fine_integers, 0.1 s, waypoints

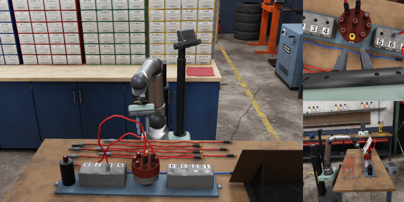R 579 -51 218, 47 8 -88, 26 -96 5, 28. Base. Camera 1818 38 917, -91 -4 -41, -3 100 -2
57857,-5092,21787,-30011,-4139,-7658,2760,0,0,0

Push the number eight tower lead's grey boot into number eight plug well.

53156,-14251,18787,-30314,-9483,-1358,2760,21,-20,10
